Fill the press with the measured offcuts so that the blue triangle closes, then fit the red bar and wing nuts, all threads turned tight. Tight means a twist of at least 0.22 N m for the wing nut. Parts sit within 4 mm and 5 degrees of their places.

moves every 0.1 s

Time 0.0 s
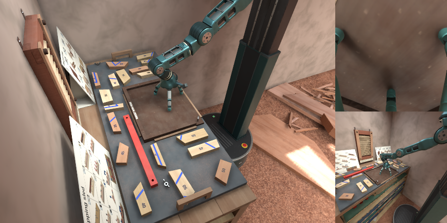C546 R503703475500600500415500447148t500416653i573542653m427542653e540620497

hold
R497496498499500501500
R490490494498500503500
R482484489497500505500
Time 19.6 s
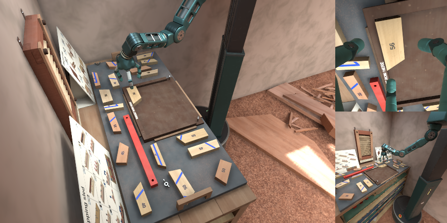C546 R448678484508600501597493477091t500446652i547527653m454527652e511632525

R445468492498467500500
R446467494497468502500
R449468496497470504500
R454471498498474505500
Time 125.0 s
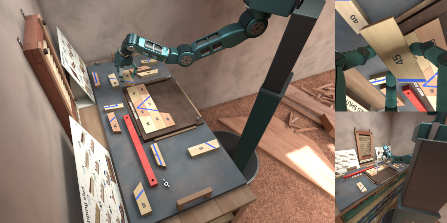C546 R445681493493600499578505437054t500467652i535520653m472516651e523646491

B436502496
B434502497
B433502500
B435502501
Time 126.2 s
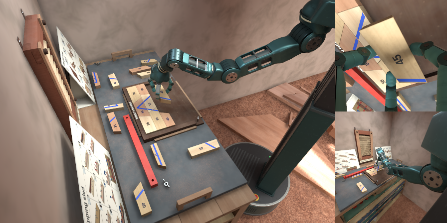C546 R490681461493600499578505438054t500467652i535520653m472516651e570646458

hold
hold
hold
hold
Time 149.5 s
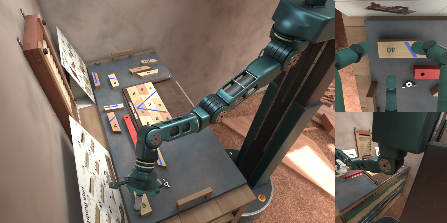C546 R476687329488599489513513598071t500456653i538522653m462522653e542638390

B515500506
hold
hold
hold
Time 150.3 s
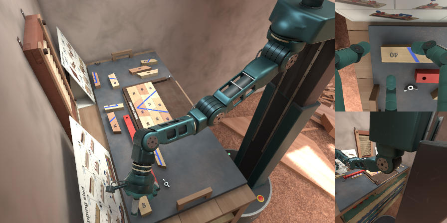C546 R475687327488599489513513598071t500456653i538522653m462522653e539638388

hold
R500507507500499500500
R497515513
R496520517500498500500
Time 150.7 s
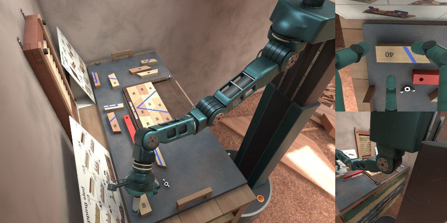C546 R475690331488599488512513598071t500456653i538522653m462522653e539641390

R497518516
R499513510
R500508504
R500510500
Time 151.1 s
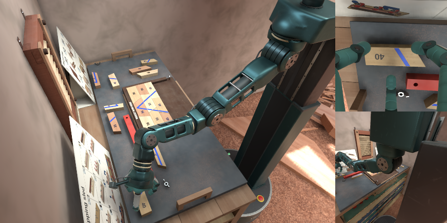C546 R474696335488599488510513599071t500456653i538522653m462522653e539645393

R500514500501500500500
R500517500
R500517500
R500514500
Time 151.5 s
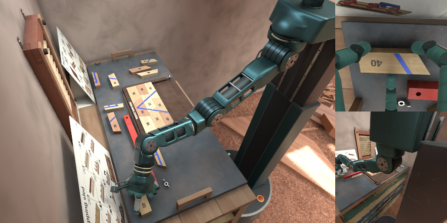C546 R474702335488599489510512599071t500456653i538522653m462522653e539645393

R500509500
R500505500
hold
hold
Rt500503500i497498500m502499500
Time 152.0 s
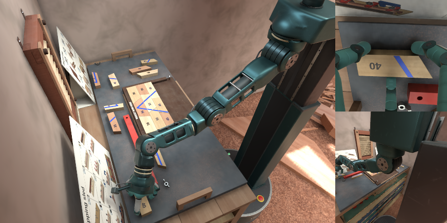C546 R474704335488599489510512599071t500456653i538522653m462522652e539644392

Rt500509500i492496500m507496500
Rt500512500i489494500m510494500
Rt500512500i489494500m510494500
Rt500502499i496498499m503498499
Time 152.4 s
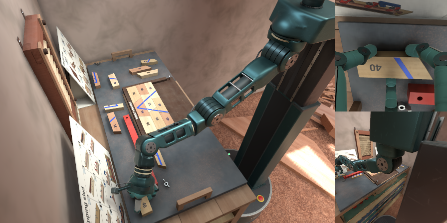C546 R474704335488599489510512599053t500467653i529517653m468518653e539644392

Rt500503498i494496497m507496497
Rt500507497i490494495m512493495
Ri489494496m513492496
hold
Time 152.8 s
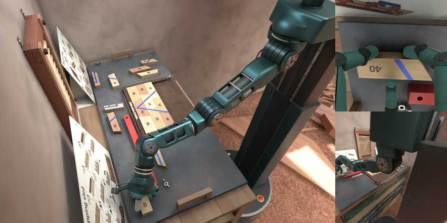C546 R474704335488599489510512599049t500469651i526515651m468518652e539645392

hold
hold
R500484500i493496497
R497468503501498502500
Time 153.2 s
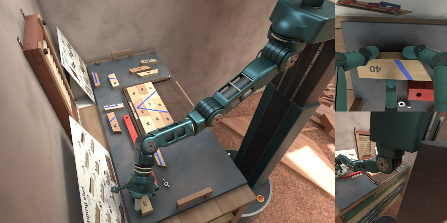C546 R474700335488599489510512599048t500469651i525514651m468519653e539645393

R487463515506490507500
R478467530512481512500
R470473543517473515500
R467480551520468516500
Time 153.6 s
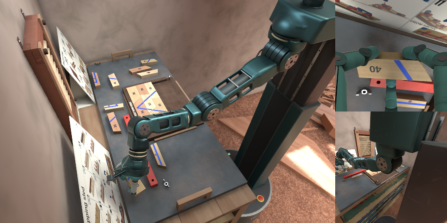C546 R466689346475597499485497599048t500470651i525514651m468519653e536640395

R469486555522464514500
R472490558522462511500
R474493560522461509500
R476496562521460507500
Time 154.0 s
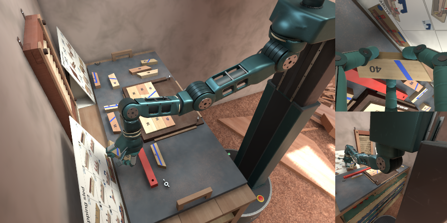C546 R452684374454588510436459565048t500470651i525514651m468519653e530634402

R479498563519460505500
R481499564518460503500
R484501565517461502500
R487501565515462501500
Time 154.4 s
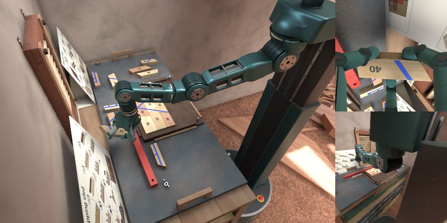C546 R445683398446584504417447517048t500470651i525514651m468519653e526632414

R491503566514464500500
R495503566514465499500
R501504565513467498500
R506504565513469497500
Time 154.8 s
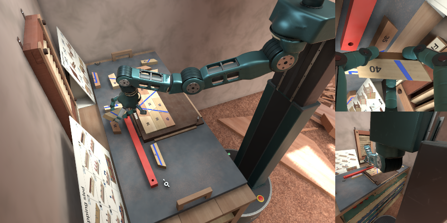C546 R444685426449586493421450464048t500470651i525514651m468519653e525636428

R512504564513472496500
R517504563512474494500
R523504562512476492500
R526504560512477492500
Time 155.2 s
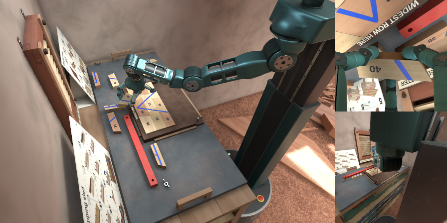C546 R453687456462592490441468426048t500470651i525514651m468519653e528643440

R530504557511479491500
R534504555511480490500
R538503553511482489500
R541504550510483488500
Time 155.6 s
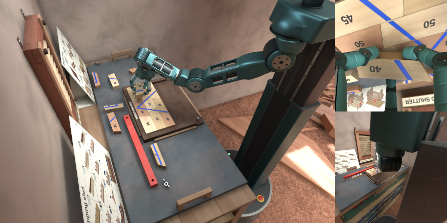C546 R466689476476597495459485410048t500470651i525514651m468519653e534652449

R543505547509484488500
R546506544509485487500
R548508539508487485500
R547509533507489485500
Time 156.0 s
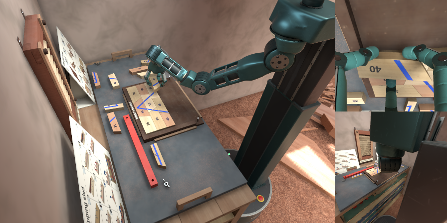C546 R486691495495600504478502403048t500470651i525514651m468519653e542661455

R538508524505492488500
R525505516503495492500
R512502508502497496500
R504501502501499498500
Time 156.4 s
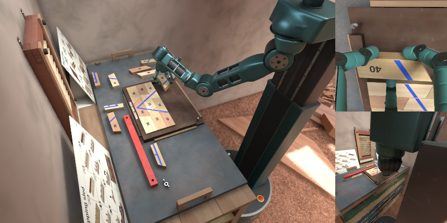C546 R499694503507599509488510401048t500470651i525514651m468519653e547666457

hold
hold
hold
hold
R499501499499499502500
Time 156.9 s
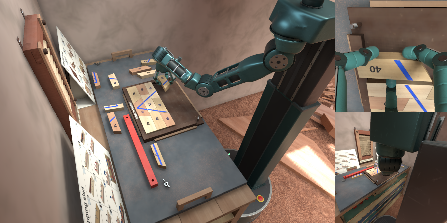C546 R498694502507599509487510401048t500470651i525514651m468519653e547666457

R497503498499498503500
R498507499499498502500
R499511500
R500514500
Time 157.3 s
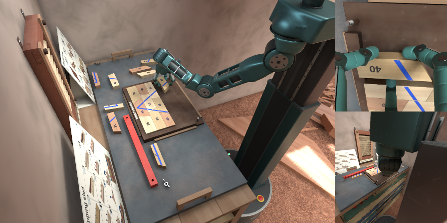C546 R498697502505600507489508401048t500470651i525514651m468519653e549668457

R500514500
R500511500
R501507500
R501504500
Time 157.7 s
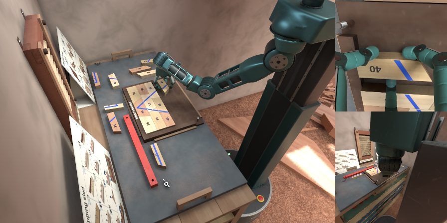C546 R498701502505600507489508401048t500470651i525514651m468519653e550669456

R500502500
Rt500500499i498499499m509495497
Rt500494501i505503501m503498499
Rt500490502i510506502m498501500
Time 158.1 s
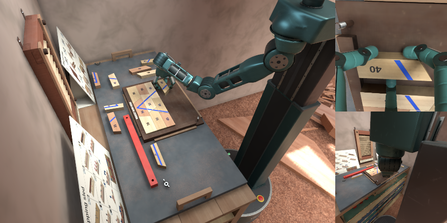C546 R498702502505600508489508401050t500468651i526515651m467519653e550669456

Rt500490502i510506502m497502500
Rt500493501i509505501
Rt500498500i503502500
hold
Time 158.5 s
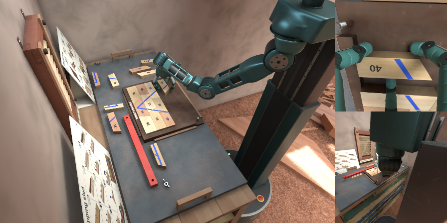C546 R498702502505600508489508401066t500459653i536521652m465520653e550669456

R500500500499500502500
R501498500495501509500
R502496501490501516500
R503495502487501520500
